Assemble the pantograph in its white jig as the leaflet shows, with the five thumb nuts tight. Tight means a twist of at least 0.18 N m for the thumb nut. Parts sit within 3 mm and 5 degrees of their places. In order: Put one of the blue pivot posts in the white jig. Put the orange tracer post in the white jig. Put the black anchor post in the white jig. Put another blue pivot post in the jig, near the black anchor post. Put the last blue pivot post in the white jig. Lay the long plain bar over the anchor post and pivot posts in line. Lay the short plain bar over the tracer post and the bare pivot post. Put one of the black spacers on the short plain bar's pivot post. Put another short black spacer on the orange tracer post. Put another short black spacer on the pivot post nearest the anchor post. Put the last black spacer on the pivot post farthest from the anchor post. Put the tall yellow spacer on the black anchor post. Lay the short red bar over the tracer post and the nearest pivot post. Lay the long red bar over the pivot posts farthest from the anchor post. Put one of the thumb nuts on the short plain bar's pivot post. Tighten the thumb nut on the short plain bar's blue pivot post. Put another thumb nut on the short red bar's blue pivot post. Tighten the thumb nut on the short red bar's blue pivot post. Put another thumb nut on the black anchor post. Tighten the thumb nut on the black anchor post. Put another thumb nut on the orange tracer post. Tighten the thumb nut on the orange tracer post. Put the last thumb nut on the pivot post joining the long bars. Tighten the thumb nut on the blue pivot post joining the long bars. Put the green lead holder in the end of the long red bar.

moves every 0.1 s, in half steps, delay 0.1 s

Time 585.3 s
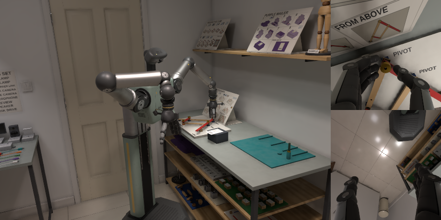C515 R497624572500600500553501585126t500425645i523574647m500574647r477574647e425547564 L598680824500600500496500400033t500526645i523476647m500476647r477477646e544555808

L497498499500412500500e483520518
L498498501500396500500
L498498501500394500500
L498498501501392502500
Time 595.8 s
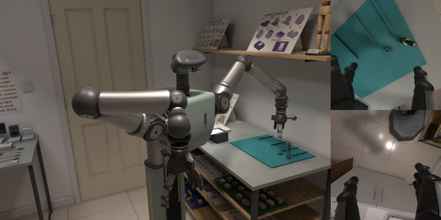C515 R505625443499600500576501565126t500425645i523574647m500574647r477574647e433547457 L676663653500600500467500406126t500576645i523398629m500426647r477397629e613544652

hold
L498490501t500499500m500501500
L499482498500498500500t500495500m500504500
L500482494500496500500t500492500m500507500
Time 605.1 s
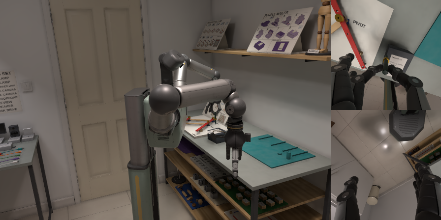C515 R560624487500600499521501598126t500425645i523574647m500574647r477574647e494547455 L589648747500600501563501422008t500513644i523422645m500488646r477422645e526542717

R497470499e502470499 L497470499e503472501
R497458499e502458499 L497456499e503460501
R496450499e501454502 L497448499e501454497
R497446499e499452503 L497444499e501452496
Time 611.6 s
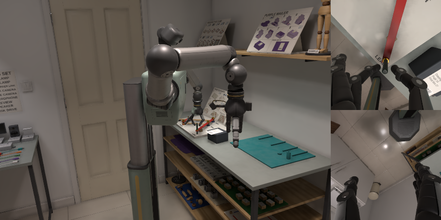C515 R560594487500600499521501598126t500425645i523574647m500574647r477574647e494517455 L553672755496600503592504461023t500521645i523408637m500480646r477408637e520536729

L497482499t500502500i500494495
L497462499i500497498
L494438496
L494420489r500499499
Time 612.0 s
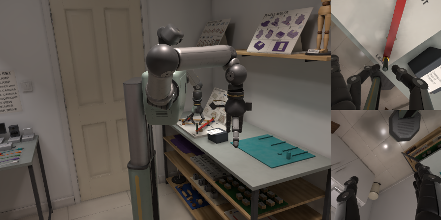C515 R560594487500600499521501598126t500425645i523574647m500574647r477574647e494517455 L553666755497600503592504461027t500523645i523398630m500479646r477398630e517531728

L488418470
L479424448
L470438430e455448471
L470448421e454452469
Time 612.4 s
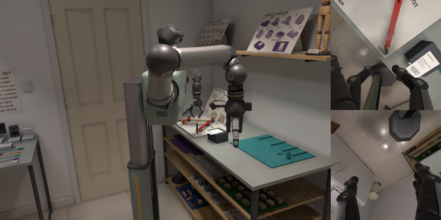C515 R560594487500600499521501598126t500425645i523574647m500574647r477574647e494517455 L551652749497600503592504461027t500523645i523398629m500478646r477398629e511520723

L470458421e461460471
L472464429e468466473
L477472442e473474477
L482480458
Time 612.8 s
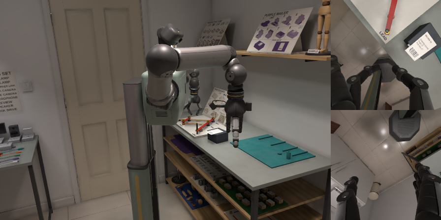C515 R560594487500600499521501598126t500425645i523574647m500574647r477574647e494517455 L545642732497600503592504461027t500523645i523398629m500478646r477398629e502511717

L488488477
hold
hold
hold
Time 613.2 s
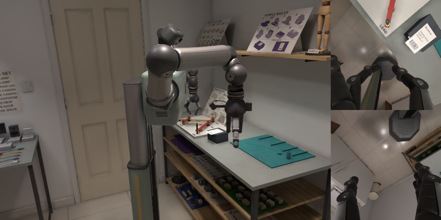C515 R560594487500600499521501598126t500425645i523574647m500574647r477574647e494517455 L543639726497600503592504461027t500523645i523398629m500478646r477398629e499508714

hold
hold
hold
hold
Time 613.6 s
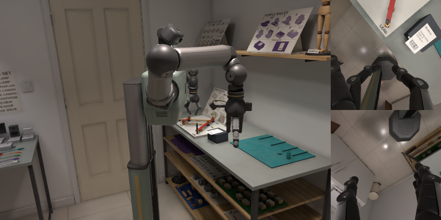C515 R560594487500600499521501598126t500425645i523574647m500574647r477574647e494517455 L543639726497600503592504461027t500523645i523398629m500478646r477398629e499508714

hold
hold
hold
hold
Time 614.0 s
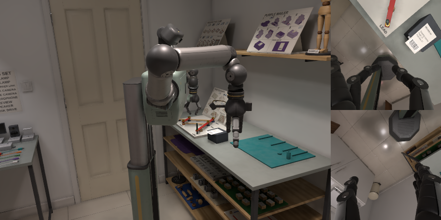C515 R560594487500600499521501598126t500425645i523574647m500574647r477574647e494517455 L543639726497600503592504461027t500523645i523398629m500478646r477398629e499508714

done
